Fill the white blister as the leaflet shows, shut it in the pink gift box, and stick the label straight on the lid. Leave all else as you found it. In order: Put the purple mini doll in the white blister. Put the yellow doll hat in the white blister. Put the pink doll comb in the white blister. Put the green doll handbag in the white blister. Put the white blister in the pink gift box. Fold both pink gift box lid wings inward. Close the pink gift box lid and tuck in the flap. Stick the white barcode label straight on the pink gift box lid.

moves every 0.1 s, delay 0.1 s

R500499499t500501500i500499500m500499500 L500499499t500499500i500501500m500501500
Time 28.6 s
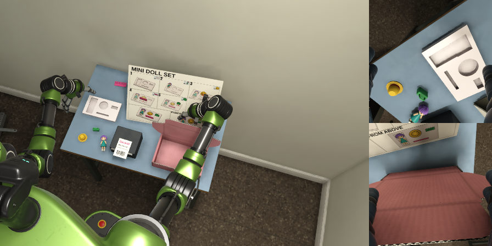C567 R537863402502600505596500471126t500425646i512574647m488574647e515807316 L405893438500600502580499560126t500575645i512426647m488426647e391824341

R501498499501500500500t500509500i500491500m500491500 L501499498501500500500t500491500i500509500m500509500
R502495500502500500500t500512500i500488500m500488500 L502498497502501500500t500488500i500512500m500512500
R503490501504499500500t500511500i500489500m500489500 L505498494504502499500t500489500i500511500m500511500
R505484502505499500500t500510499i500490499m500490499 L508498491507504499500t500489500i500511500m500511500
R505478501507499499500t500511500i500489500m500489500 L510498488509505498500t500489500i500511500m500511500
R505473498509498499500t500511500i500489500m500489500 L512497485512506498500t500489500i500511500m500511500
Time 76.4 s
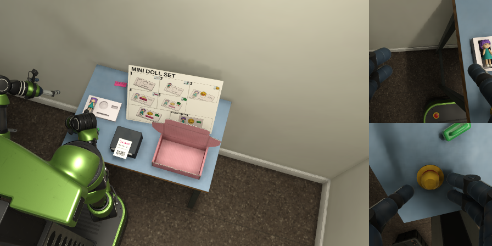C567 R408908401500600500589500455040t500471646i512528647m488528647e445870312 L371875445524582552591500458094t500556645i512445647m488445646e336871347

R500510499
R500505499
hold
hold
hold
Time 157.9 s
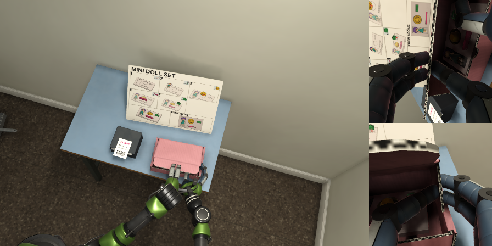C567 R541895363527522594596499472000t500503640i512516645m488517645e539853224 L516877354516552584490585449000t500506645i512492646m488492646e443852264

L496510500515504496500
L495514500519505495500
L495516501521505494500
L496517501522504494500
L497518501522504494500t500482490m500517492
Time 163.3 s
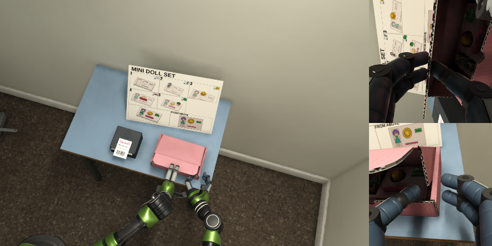C567 R544893351510543590599507486025t500478645i512521646m488521646e537853216 L515880356527530591491595471000t500505644i512491646m488491646e434853257

R513498496493495500500
R513497495493495501500
R513498495493495500500
R513498495493495500500
R513498496494495500500
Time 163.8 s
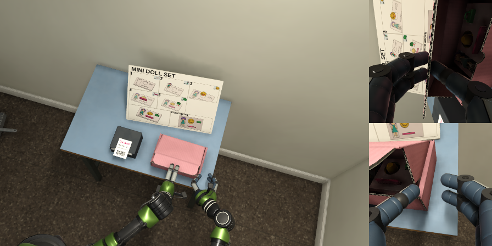C567 R549893349503552586600506493025t500478645i512521646m488521646e537853220 L515880356527530591491595471000t500505644i512491646m488491646e434853256

R513497497494495501500t500495500i500505500m500505500
R513494500493495502500t500487500i500513500m500513500
R512491504493495503500t500479500i500521500m500521500
R511486510492495504500t500478500i500523500m500523500
R510483515492496505500t500484500
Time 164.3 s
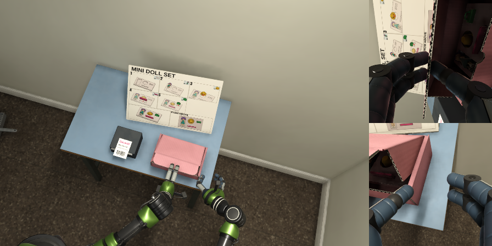C567 R555891349496560580600507500048t500467645i512532646m488532647e539853226 L515880356527530591491595471000t500505644i512491646m488491646e434853256

R508482519493496506500
R506482520494496506500m500503500
R504484520494496506500
R503486519494496506500
R501488519495496506500
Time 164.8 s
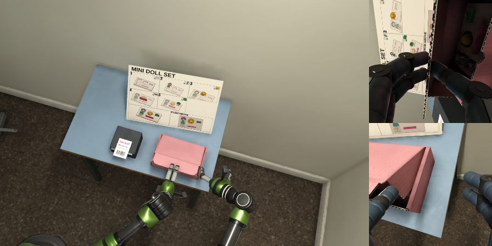C567 R558885356487567573599514505079t500451646i512548646m488548647e545852240 L515880356527530591491595471000t500505644i512491646m488491646e434853256

R500489519495496505500
R498490518495495505500
R497492518494494505500
R493495517494493504500 Lt500480488m500517493
R490497517495493503500
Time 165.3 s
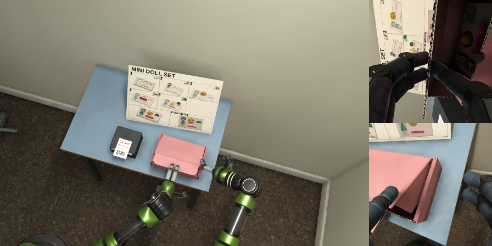C567 R557881365475571566597524510080t500451645i512548646m488548647e551849252 L515880356527530592491595471000t500505644i512491646m488491646e434853256

R486498517496493502500
R482499517496493502500
R476500520496493502500
R471501523497494501500
R464502529498494501500
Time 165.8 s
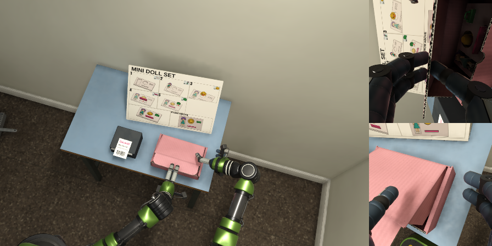C567 R551880373466575557594528519080t500451645i512548646m488548647e554844264 L515880356526530592491595471000t500505644i512491646m488491647e434853256

R459503534498495501500
R454506539498496502500
R453509541499498502500
R455511538499499503500
R460512533500500503500
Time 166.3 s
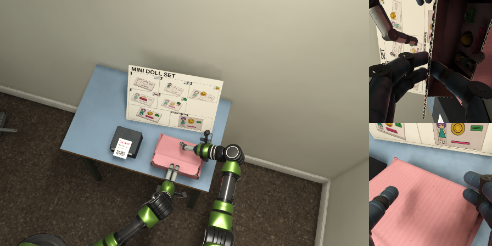C567 R533883387461576552592531524080t500451645i512548646m488548647e551837279 L515880356526530592491595471000t500505644i512491646m488491647e434853256

R470510524
R480508516
R490504508500500501500
hold
hold
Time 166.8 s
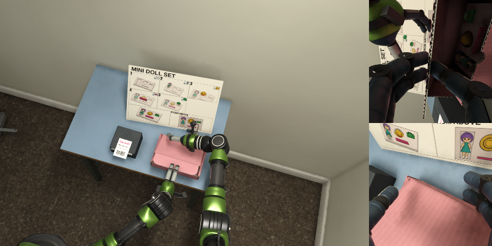C567 R520887397458575551591534524080t500451645i512548646m488548647e548828290 L515880356527530592491595471000t500505644i512491646m488491647e434853256

R499499498
hold
hold
R499502499
R500506499
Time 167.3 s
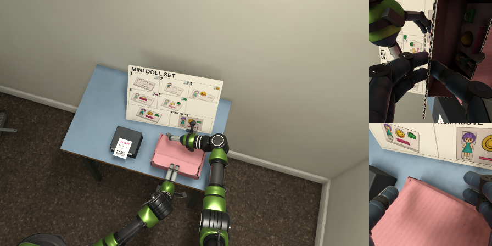C567 R520887397458575551591535524080t500451645i512548646m488548647e548828291 L515880356527530592491595471000t500505644i512491646m488491647e434853256

R500511499500501500500
R500516498500501499500
R500518497
R499517495
R498514494 L500501499501500500500
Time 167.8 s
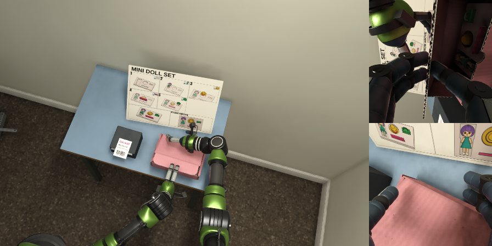C567 R520893397459575551591534523080t500451645i512548646m488548647e548826292 L515880356526530592491595471000t500505644i512491646m488491647e434853256

R498510493 L500503498503500499500
R498506494 L499507498508500497500
R499504495 L499511498513500495500
L498515499518500494500
R499501498 L499518500520501493500
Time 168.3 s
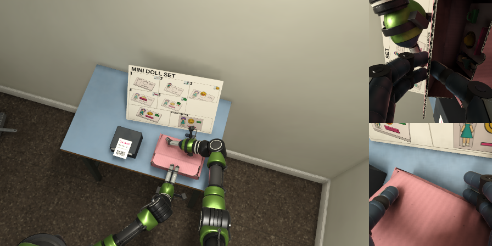C567 R519897395459575552591534524080t500451645i512548646m488548647e548826292 L515881355527522594494598479000t500505644i512491646m488491647e432853255

L500519502519501493500
R499501498500501500500 L501519505517501494500
L503517508513501496500
Rm500495500 L505516509508501497500t500485492i500511496m500514494
R499502496499501501500m500493500 L505513510502500499500t500495498i500504499m500505499
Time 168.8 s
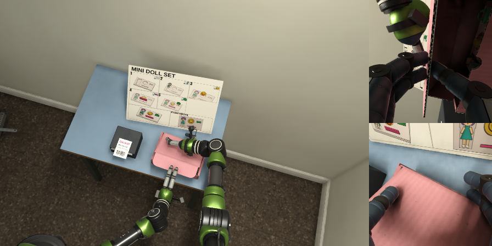C567 R520897396459575552591533524082t500451645i512548646m488553646e548826293 L514887356528496596501600504000t500505644i512491646m488491647e430853253

Rm500491500 L505511511497500501500t500501500i500500501m500499500
Rm500490500 L504508510492500503500t500501499i500498500m500498500
Rm500489501 L503506508487500504500t500501498i500497500m500497500
Rm500489501 L502504506482500506500t500501499i500498500m500497500
Rm500488501 L502503505479500507500t500506499i500496500m500497500
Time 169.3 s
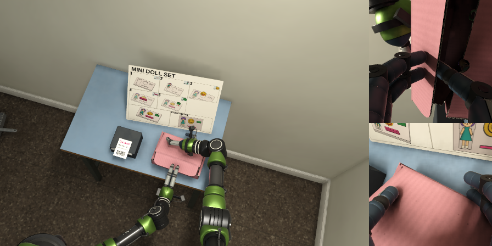C567 R520897396459575553591533525082t500451645i512548646m488552646e548826293 L516893359528498596500600502007t500510645i512486646m488486647e433853255

L502502505478500507500t500506500i500497500m500498500
Rm500487501 L502502505477500507500t500504499
Rm500487500 L502500504477500507500
Rm500487500 L502499503478500507500t500499499m500502499
L502500501483500506500t500491497i500506498m500508497
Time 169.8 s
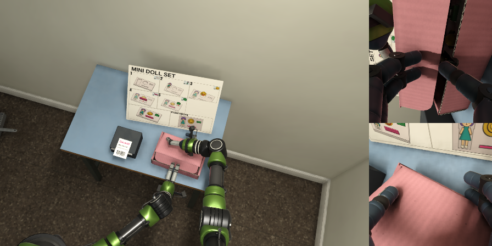C567 R520897396459575553591533525081t500451645i512548646m488550646e548826293 L516894360527530592492595471020t500518645i512481646m488482647e436853258

R497501496m500489500 L501500501487500505500t500484494i500511497m500513496
L501500501t500481492i500514496m500515495
Rm500492500 Li500510497
Rm500494500 Lt500513506i500492505m500490504
Lt500515507i500489506
